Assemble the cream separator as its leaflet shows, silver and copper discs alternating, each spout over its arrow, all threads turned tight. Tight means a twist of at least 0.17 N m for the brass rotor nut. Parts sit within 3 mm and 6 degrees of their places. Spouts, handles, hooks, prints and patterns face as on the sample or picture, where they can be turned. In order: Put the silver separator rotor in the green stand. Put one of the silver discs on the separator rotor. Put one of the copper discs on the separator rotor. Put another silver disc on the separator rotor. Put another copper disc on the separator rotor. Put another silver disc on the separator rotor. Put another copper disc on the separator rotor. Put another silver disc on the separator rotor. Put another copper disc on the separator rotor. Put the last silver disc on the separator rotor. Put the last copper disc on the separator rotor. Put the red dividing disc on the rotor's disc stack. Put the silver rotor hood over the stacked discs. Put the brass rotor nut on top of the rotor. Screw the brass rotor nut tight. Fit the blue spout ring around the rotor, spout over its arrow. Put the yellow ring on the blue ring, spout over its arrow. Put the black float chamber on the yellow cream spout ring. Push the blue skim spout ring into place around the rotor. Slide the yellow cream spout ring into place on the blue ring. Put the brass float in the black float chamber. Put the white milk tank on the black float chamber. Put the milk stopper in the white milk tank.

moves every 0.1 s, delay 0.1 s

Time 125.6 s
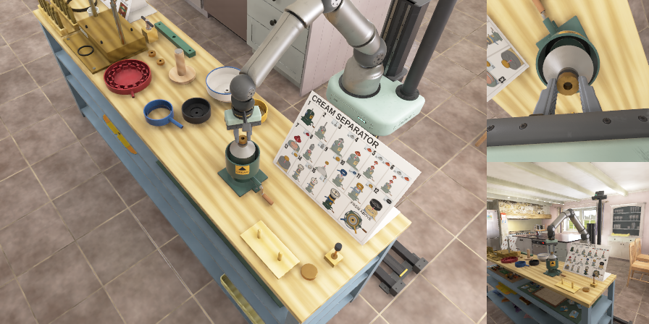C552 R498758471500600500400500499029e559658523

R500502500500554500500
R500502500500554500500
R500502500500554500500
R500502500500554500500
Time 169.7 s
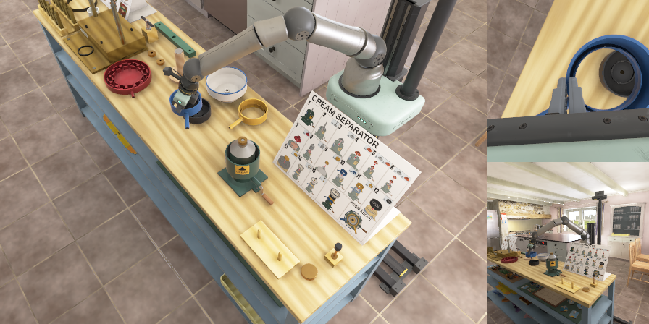C552 R438770517465593513537501593003e540679521

R516485487500518500500
R516484488500518500500
R516485487501518500500
R516485487501518499500
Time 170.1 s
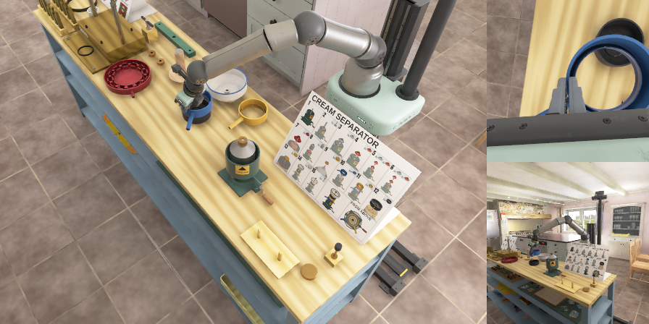C552 R447762511471593524564501577003e548677510

R516486487500517499500
R516486487500517500500
R517486487500518500500
R516487487500518500500
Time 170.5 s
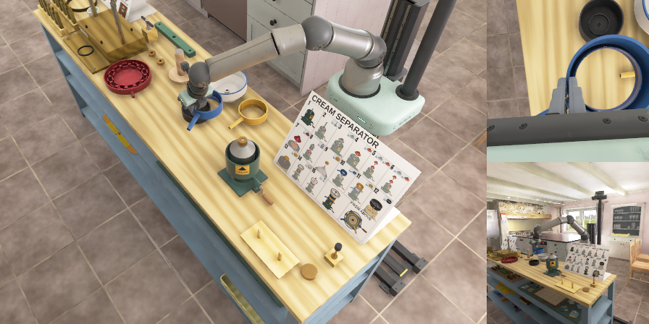C552 R453757506478593530581500559003e551677505

R516487488500518500500
R516487487500518500500
R516487487500518500500
R516488487501518500500
